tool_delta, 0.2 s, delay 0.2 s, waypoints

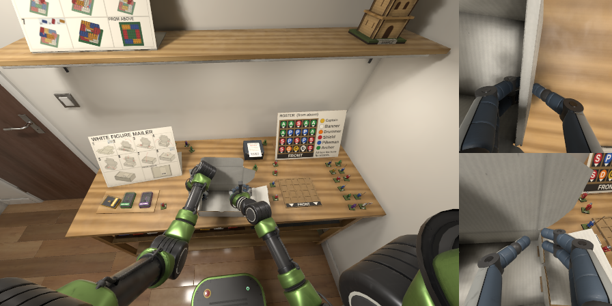R 56 779 422, 9 61 78, 99 -12 -2, 17, tips 0 -17 146, 12 17 146, -12 17 147. L -160 864 418, 7 100 -5, -100 7 -4, 3, tips 0 1 142, 12 -18 145, -12 -19 145. Base. Head -5 50. Camera 894, 0 77 64, 100 0 0

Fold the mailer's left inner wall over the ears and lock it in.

R510482464490556425487t500506500i500493500m500492500 L500500499501500500497t500481489i500517493m500519492 B500500500
